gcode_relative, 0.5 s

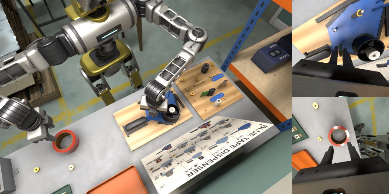R 264 -406 1005, 0 0 -100, -96 29 0, 44. L 421 -17 912, -1 -2 -100, 73 68 -2, 15. Base. Camera 653 -209 1659, -38 26 -89, 61 79 -3

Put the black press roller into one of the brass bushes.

T2 G91 G1 X0.1 Y0.0 Z10.9 A0.0 B0.0 C0.0 S47.1
